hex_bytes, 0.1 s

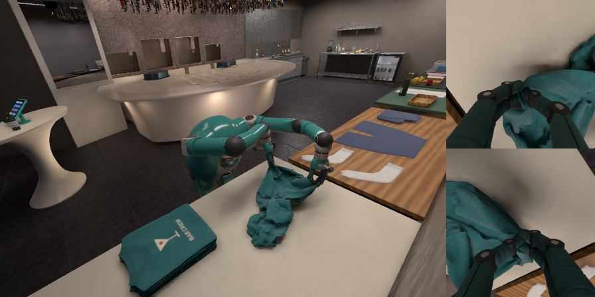R 244 675 1001, 23 96 -14, 14 11 98, 0, tips 0 -4 146, 12 4 147, -12 3 147. L 424 667 801, -3 100 -7, -98 -4 -21, 0, tips 0 8 146, 12 -4 147, -12 -5 147. Base. Camera 788, -3 48 88, 100 6 0

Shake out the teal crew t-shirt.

8067DC7718117C48AAFFF8008008008008008008008008008B47E77948388B37A8FF9800800800800800800800800800800800800
